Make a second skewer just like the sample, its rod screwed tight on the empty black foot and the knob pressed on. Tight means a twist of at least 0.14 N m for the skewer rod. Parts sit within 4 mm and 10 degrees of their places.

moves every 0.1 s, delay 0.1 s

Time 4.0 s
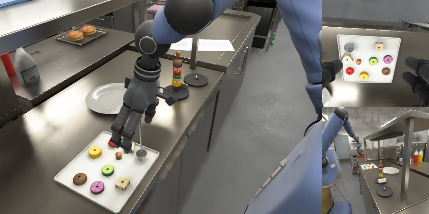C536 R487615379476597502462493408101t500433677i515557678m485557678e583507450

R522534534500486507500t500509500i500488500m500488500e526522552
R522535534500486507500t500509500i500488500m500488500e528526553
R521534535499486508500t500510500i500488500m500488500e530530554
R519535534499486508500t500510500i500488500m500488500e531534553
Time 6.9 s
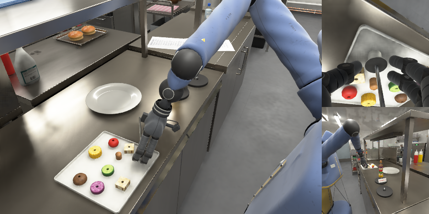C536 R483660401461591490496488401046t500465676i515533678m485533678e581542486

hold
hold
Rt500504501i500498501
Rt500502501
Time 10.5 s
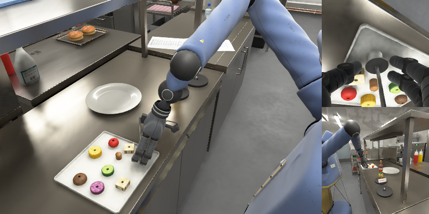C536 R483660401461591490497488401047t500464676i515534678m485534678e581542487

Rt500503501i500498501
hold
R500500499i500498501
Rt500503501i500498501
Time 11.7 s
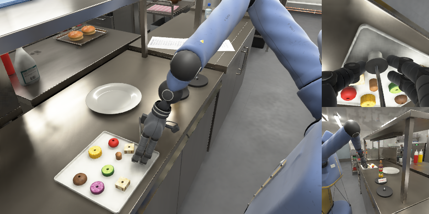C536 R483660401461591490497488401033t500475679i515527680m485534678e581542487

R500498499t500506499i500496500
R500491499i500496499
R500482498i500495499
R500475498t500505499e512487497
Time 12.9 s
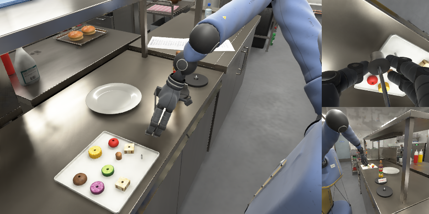C536 R499644425460591489499487401028t500480678i515527681m485534678e614539497

R527498540500499499500e551515518
R527497541501499499500e551515516
R527497541501499500500e551516514
R528498541e551517512
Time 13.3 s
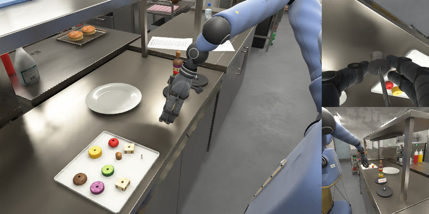C536 R511644443460591488500487401028t500480678i515527681m485534678e636545504

R528497541500499499500e549517509
R527497540e548517507
R527498540501499499500e546517505
R527497540501499500500e546518503
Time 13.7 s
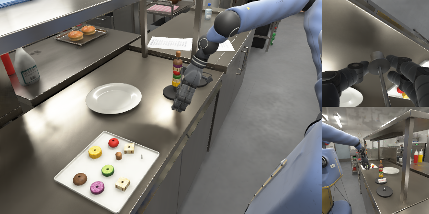C536 R522643459461591488502487401028t500480678i515527681m485534678e657552507

R527497541501499500500e544519502
R527497541e541518500
R526498541501499499500e537518499
R524497542500498499500e533518499
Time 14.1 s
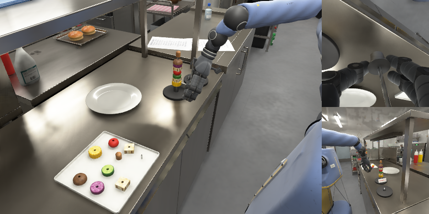C536 R534643477460591487504487401028t500480678i515527681m485534678e676560506

R523498543500497499500e529516498
R521498545501495499500e524513498
R518499545501493500500e518511498
R515499547501492500500
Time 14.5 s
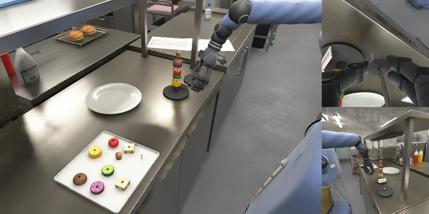C536 R544643497462591483511487402028t500480678i515527681m485534678e686566505

R512500548501491499500
R508501549501489499500
R505502549501487500500e486495503
R503502550501485500500
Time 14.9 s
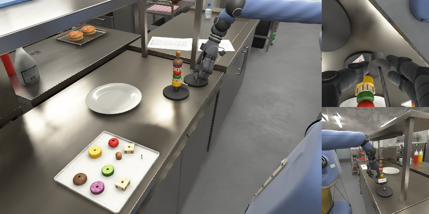C536 R549644518465591477528487405028t500480678i515527681m485534678e685567506

R501501549502485500500
R500502547502485499500
R499501543501486499500
R499501533501490500500
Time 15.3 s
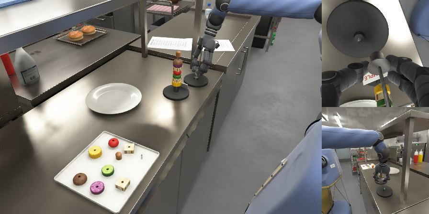C536 R550646540471591469550487414027t500480678i515527681m485534678e672562508

R499500521502493500500
R500498509e486493500
hold
hold
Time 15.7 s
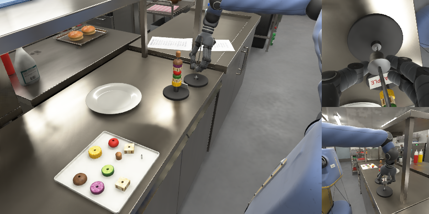C536 R550646544473591469554488417027t500480678i515527681m485534678e667559508

R500498499
hold
hold
R499504497499500497500
R498509495498500495500
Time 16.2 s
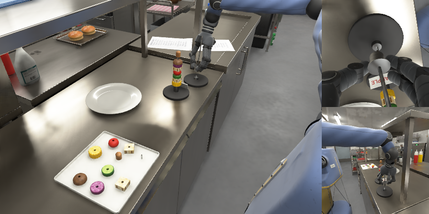C536 R550646544473591469554488416027t500480678i515527681m485534678e665559509

R498511496498500496500
R499510497499499498500
R501509498
R500507498
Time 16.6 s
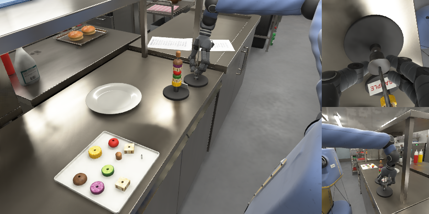C536 R550652544478592467553483417027t500480678i515527681m485534678e662560510

R500506498
R500505498500501500500
R500503499500506500500
R501501499501511500500
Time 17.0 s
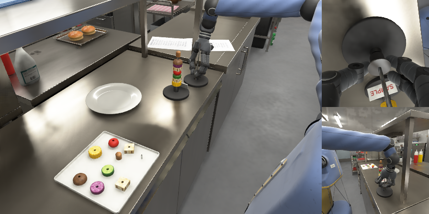C536 R550655543478592467552483416027t500481678i515527681m485534678e663562510

R501499499501515500500t500506499
R501498499500517500500
R501498499500517500500t500507498e519511500
R501498499500516500500t500508497
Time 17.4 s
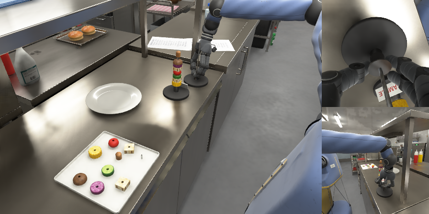C536 R550655544470592474529483406024t500483678i515527681m485534678e672567510

R501497499500514500500t500509496
R501497498500511500500
R501497498500507500500
hold
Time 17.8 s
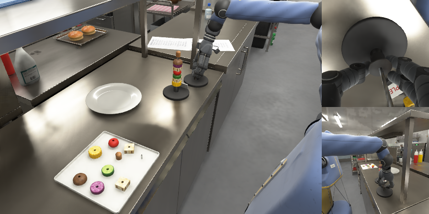C536 R550655544467592479513483402024t500484677i515527681m485534678e677570510

hold
R500497498t500506498i500496499
Rt500502499i500499500
Rt500499500i500501500m500501500
Rt500498500i500502500m500503500
Rt500497500i500504500m500504500
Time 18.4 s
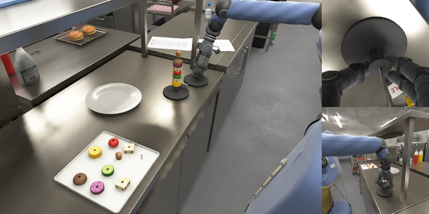C536 R550655544466592479513483402028t500482678i515528681m485535678e677570510

Rt500496500i500505500m500505500
Rt500482499i500507498m500510500
Rt500485499i500503498m500506500
Rt500490499i500500498m500502500
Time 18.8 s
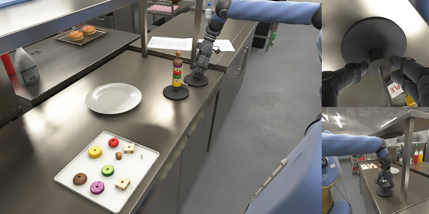C536 R550655544466592479513483402049t500467677i515534679m485543678e677570510

Rt500498499m500497500
Rm500494500
Ri500499499m500493500
Rm500493500
